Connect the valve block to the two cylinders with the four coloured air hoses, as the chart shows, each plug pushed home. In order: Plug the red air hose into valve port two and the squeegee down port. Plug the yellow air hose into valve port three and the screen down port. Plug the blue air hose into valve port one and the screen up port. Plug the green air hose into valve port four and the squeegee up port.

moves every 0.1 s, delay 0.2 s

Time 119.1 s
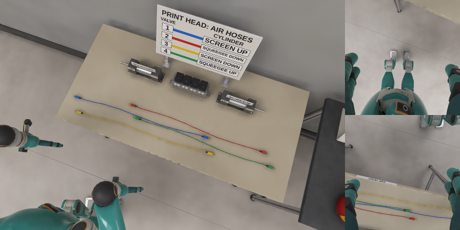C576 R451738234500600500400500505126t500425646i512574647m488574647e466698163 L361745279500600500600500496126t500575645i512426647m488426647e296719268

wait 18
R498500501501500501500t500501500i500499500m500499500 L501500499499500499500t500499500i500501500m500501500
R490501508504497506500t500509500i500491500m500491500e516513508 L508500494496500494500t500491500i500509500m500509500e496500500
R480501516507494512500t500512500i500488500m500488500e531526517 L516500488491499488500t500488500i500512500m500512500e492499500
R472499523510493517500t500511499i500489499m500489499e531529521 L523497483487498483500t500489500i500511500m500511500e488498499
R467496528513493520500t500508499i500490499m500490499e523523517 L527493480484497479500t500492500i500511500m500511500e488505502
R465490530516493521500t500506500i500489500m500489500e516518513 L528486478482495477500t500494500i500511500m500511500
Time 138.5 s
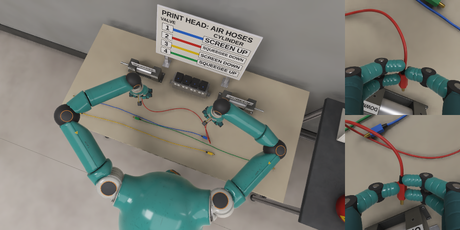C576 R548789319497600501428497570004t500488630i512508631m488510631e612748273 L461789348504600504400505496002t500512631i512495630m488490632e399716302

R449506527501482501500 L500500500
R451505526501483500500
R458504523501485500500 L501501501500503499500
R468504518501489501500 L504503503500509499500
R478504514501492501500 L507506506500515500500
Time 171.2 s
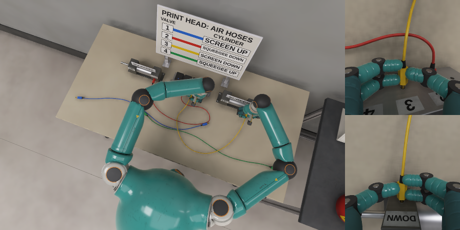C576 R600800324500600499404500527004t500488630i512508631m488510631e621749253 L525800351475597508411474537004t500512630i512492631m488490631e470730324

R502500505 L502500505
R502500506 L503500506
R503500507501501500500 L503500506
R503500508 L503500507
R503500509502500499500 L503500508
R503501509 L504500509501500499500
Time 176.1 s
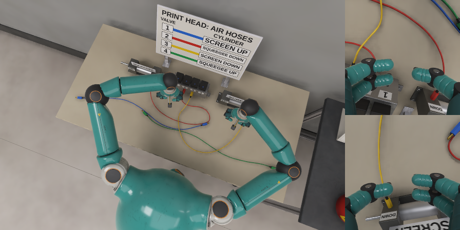C576 R578782313500600500417500556025t500478629i512520630m488520630e620741253 L494782343499600501400499499024t500521630i512480631m488480631e423717323

R494501501500504501500 L438503505500479500500e450508475
R487503501499508501500 L437504506500479501500e455509473
R479505501500512500500 L437504506499479501500
R474507501500514499500 L438504506499479500500
R471509501500517500500 L437505506500478501500
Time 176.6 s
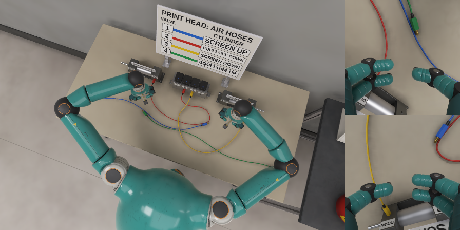C576 R572783313500600500425500566025t500478629i512520630m488520630e618741256 L459783346500600500409500459024t500521630i512480631m488480631e394720309

R468511501500519500500 L437506506500478501500
R468513501500518500500 L439507506500479501500
R469514502501518500500 L440508506500479501500
R475512501501515500500 L439509506500479501500
R483508500500510500500e491500509 L439509506500479500500
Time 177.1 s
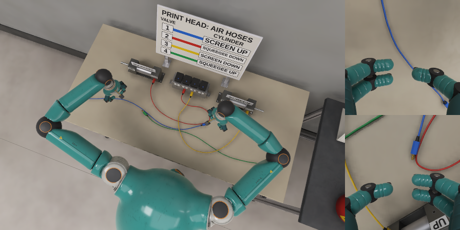C576 R555788314500600500450500586025t500478629i512520630m488520630e611743265 L424786348500600500433500426024t500521630i512480631m488480631e375728292

R490505501500506500500 L441509505500479500500
R492504501500505501500 L444508505501480501500e492507486
R493504500500504501500 L449508505501482501500e494507489
R494504500500504500500 L456507504500484500500
R495503501500503500500 L462506503500487500500
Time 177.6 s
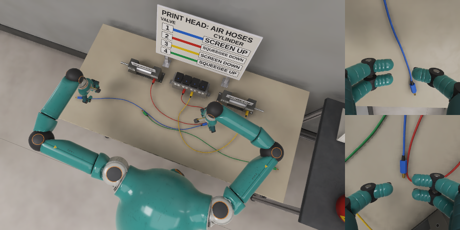C576 R546793314500600500467500594025t500478629i512520630m488520630e607745271 L390791351500600500468500405024t500521630i512480631m488480631e368732280

R496502501500502500500 L469504503501489500500
R497501500500502500500 L479503502500493501500
L491502501500497501500
hold
hold
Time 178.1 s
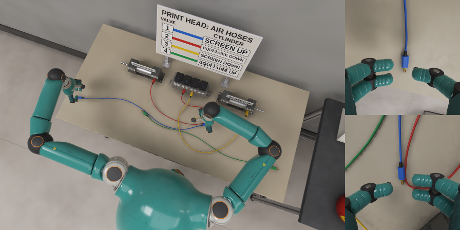C576 R543794314500600500473500596025t500478629i512520630m488520630e605745272 L371794352500600500490500400024t500521630i512480631m488480631e367733278

hold
R500510499500499500500 L500512498500499500500
R499520498500497500500 L499524496
R499525498 L499527496500499500500
R500523498500499500500 L500524498
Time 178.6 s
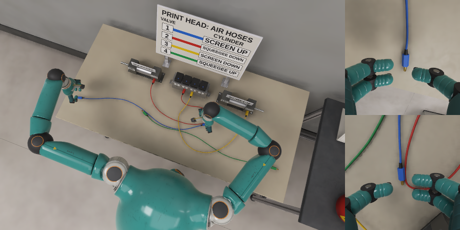C576 R543796314500600500472500596025t500478629i512520630m488520630e605746272 L371797352500600500492500400024t500521630i512480631m488480631e367733278

R500519499 L500519499
R500514500 L500514500
R500507500 L500507500
L500502500
hold
